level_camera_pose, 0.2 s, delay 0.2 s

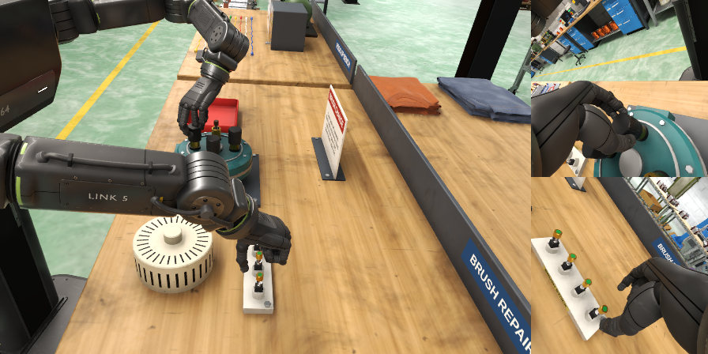R 27 461 441, 0 100 0, 91 0 42, 30, tips 13 10 105, 12 69 105, 5 37 62, -9 33 56, -18 33 50. L -132 419 795, 0 100 0, 60 0 80, 27, tips 13 -19 105, 20 -58 106, 5 -58 105, -8 -33 55, -18 -32 50. Base. Camera 1435, 4 56 83, 100 -7 0
R507615360500600500591500542030t500500500i500500500m500500500r500500500l500500500 L467605449500600500560500580027t500500500i500500500m500500500r500500500l500500500 B500500500

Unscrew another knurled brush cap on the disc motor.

R507615360500600500591500542031i500501500 L467605449500600500570500571008t502474491i499514496m500512495r500500497l500500498
